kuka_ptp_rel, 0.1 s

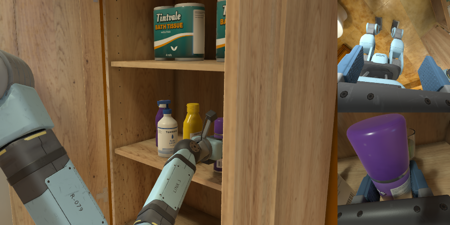R joints -13 28 37 109 -12 -34 -139, 454 -766 94, 70 -71 -5, -71 -71 0, 47. L joints 102 11 -80 106 -75 98 -83, 430 -47 310, 0 0 -100, 0 -100 0, 94. Torso joints 531. Camera -511 -592 378, 98 0 -19, -1 -100 -1

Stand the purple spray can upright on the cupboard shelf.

R: PTP_REL {A1 0.29, A2 -0.39, A3 0.09, A4 -0.36, A5 0.04, A6 0.46, A7 -0.49}
R: GRIP(79.0)
L: PTP_REL {A1 0.01, A2 -0.04, A3 -0.01, A4 -0.09, A5 0.01, A6 0.02, A7 -0.04}
